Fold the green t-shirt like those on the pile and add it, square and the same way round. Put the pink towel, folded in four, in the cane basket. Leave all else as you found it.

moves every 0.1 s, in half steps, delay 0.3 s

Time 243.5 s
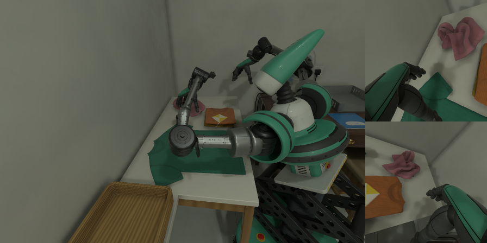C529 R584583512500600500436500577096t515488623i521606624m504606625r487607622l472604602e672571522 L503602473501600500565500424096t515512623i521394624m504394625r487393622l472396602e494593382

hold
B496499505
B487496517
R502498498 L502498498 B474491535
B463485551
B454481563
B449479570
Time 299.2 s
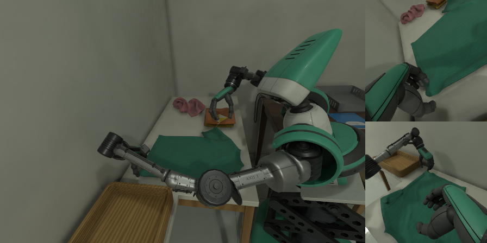C529 R540594425507581441401499488041t515519624i521575625m504575625r488576622l472578609e613586517 L449627386500600500482500402042t515482624i521425625m504425625r488425622l472422610e515604337

R504436415419506457500e474494485
R496432428416508449500e472494483
R483430444410510438500e468500482 L502500500
R462434464407512426500e465500478
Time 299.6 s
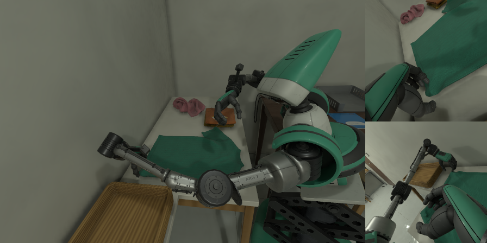C529 R542584402519541411402512485041t515519624i521575625m504575625r488576622l472578609e607584515 L448627386500600500482500402042t515482624i521425625m504425625r488425622l472422610e515604337

R444448482412514420500
R429468498426514420500
R428488504437510423500
R430500508445508426500e467524480
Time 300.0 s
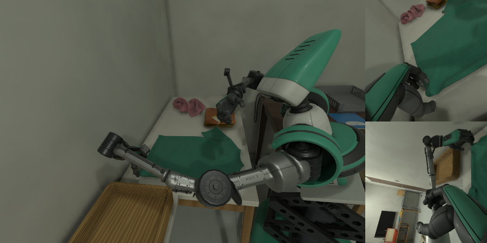C529 R539567390516474405412540475041t515519624i521575625m504575625r488576622l472578609e601584510 L449627386500600500482500402042t515482624i521425625m504425625r488425622l472422610e515604337

R434510506451504427500e469526479
R440514503456500431500e471528479
R442516503454498431500e473528479
R442520507453498429500e476530481
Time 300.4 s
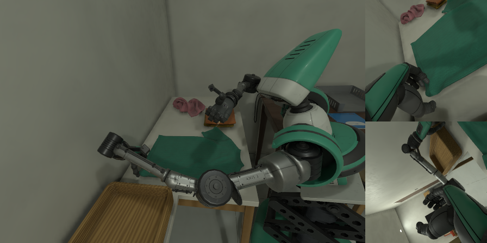C529 R523562391482434427439566455041t515519624i521575625m504575625r488576622l472578609e594587506 L449627386500600500482500402042t515482624i521425625m504425625r488425622l472422610e515604337

R439526511451502423500e478528480
R438532517450508419500e480524480
R440540521449512411500e482518480
R445552527448516403500e482516482
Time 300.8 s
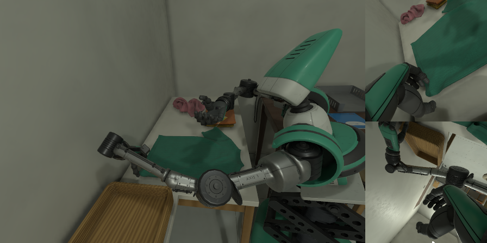C529 R510565393448431449474569433041t515519624i521575625m504575625r488576622l472578609e588593502 L449627386500600500482500402042t515482624i521425625m504425625r488425622l472422610e515604337

R453564530448522395500e484510482 Le500496496
R471574530451526389500e486506484
R495576529455528386500
R521576524459528390500
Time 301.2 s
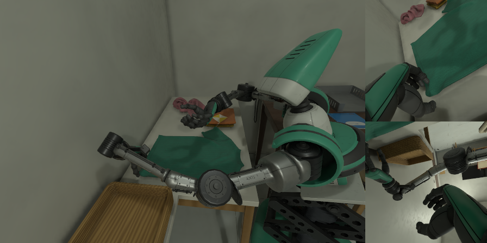C529 R496575398411462475505547412041t515519624i521575625m504575625r488576622l472578609e584597498 L449627386500600500482500402042t515482624i521425625m504425625r488425622l472422610e515604337

R539566520466528397500
R552552514473528405500
R564540511480524412500
R567530508485522419500
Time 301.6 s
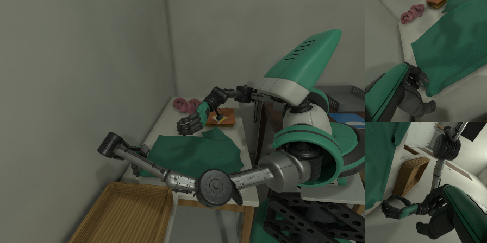C529 R493593405406533495509509401041t515519624i521575625m504575625r488576622l472578609e582598495 L449627385500600500482500402042t515482624i521425625m504425625r488425622l472422610e515603337

R567520508488518429500
R565512509493516436500e495500493
R563504507495514442500e493502491
R557500505498512450500
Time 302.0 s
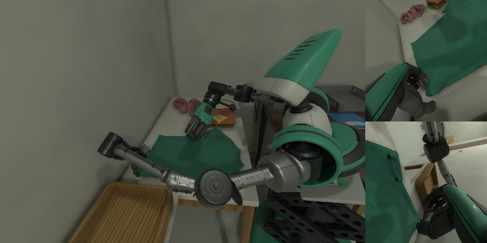C529 R506604407443582499491493401041t515519624i521575625m504575625r488576622l472578609e581596493 L449627386500600500482500402042t515482624i521425625m504425625r488425622l472422610e515603337

R549496504499508460500
R539496506500506468500
R531496504499504476500
R521496504500504482500
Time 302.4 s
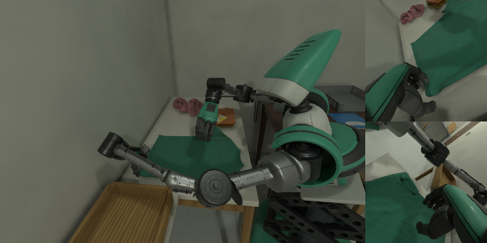C529 R521607409480598499478495403041t515519624i521575625m504575625r488576622l472578609e580596492 L449627386500600500482500402042t515482624i521425625m504425625r488425622l472422610e515604337

R512496503
hold
hold
hold
